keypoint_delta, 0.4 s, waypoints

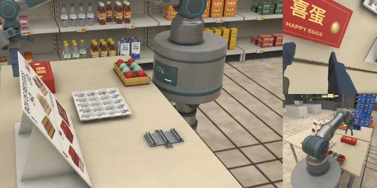R -480 581 1373, 6 98 -17, 32 -18 -93, 88. Base. Camera 673, 1 43 90, 100 -2 0

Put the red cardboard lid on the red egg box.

R501543512501500500499500499 B500500500
